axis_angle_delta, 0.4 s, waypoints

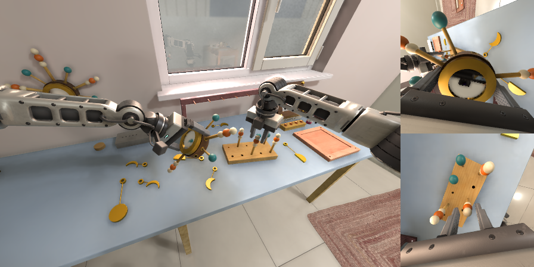R 564 -191 127, 8 -7 -99, -65 -76 0, 36. L 456 57 181, 29 -71 -65, 4 68 -73, 104. Base. Camera 126 8 486, 77 7 -63, 9 -100 0

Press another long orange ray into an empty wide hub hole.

right position: 0.0 0.0 0.0; rotation: 1.00 -0.05 -0.03 0.1; gripper: 0.0
left position: 0.0 0.0 0.1; rotation: -0.65 0.54 0.53 0.2; gripper: 9.4
base: 0.0 0.0 0.0
